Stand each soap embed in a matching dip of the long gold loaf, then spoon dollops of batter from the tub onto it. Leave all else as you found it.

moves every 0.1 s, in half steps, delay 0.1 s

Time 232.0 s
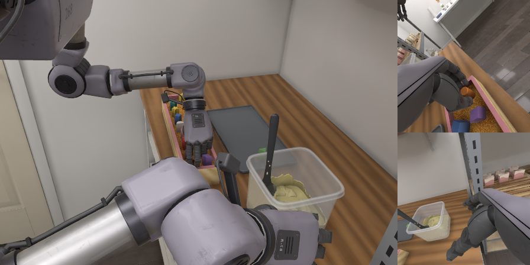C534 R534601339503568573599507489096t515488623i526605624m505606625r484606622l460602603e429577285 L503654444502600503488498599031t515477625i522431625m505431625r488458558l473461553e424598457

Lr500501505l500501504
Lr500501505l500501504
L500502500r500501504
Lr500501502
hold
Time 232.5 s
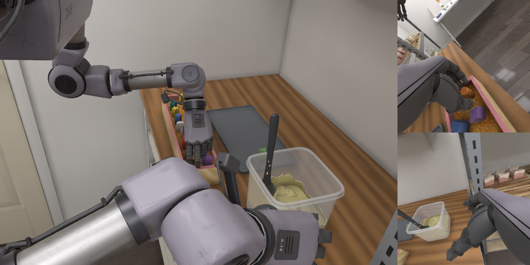C534 R534601339503568573599507489096t515488623i526605624m505606625r484606622l460602603e429577285 L503654444502600503488498599036t515479625i523428625m505428625r489460566l473462559e424598457

Li500499501
L500498500
L500494500
L500486500i500499500
L500474500
L500462500
L500452500
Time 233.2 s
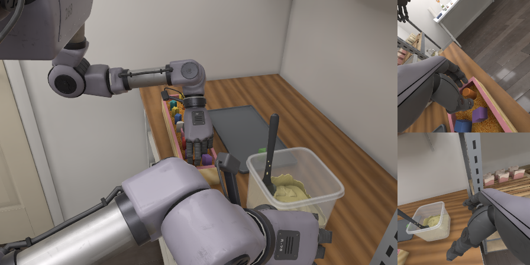C534 R534601339503568573599507489096t515488623i526605624m505606625r484606622l460602603e429577285 L503651444502600503488498599036t515479625i523427626m505428625r489460566l473462559e424598457

L500446500
L500444500
L500456500
hold
L500496500
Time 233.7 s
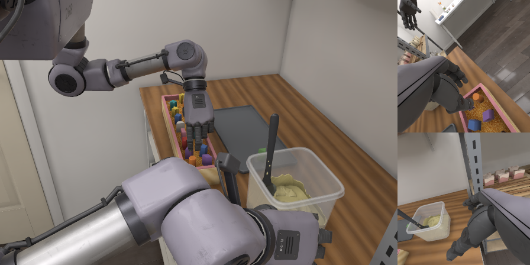C534 R534601339503568573599507489096t515488623i526605624m505606625r484606622l460602603e429577285 L503638444502600503488497599036t515479625i523427626m505428625r489460566l473462559e424597458

hold
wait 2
B499501501
B494507507
B484518516
B476528525
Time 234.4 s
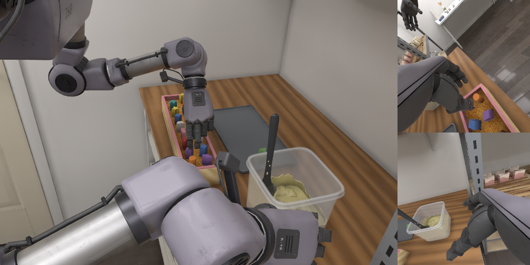C534 R534601340503568573599507490096t515488623i526605624m505606625r484606622l460602603e429577286 L502638445502600502487498599036t515479625i523427626m505428625r489460566l473462559e423597459

B474529526
B481522521
hold
hold
hold
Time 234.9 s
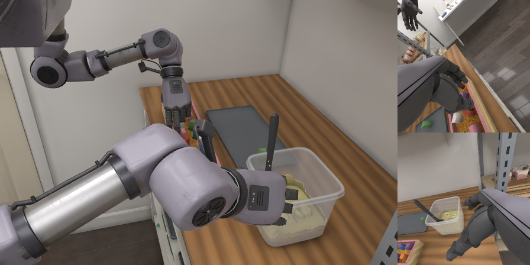C534 R527601359497568573600508497096t515488623i526605624m505606625r484606622l460602603e426578296 L488638461501600503480498598036t515479625i523427626m505428625r489460566l473462559e408597469

hold
hold
hold
L520500501t500498500i500501500
L546500504500498500500t501494499i500503499m500502499r500500499l500500499
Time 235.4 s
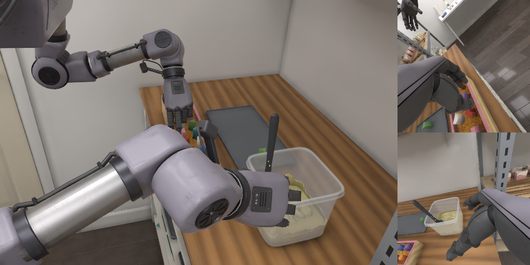C534 R528601358498568573600507496096t515488623i526605624m505606625r484606622l460602603e427577296 L489638460502600503481498598036t515479625i523427626m505428625r489460566l473462559e409597469

L586500508498496500500t500499500i500502500m500501500r500500501l500501500
L616500512498494502500r500500501
L634498513500494500500l500500501
L640498511500492500500
L638500511498492500500
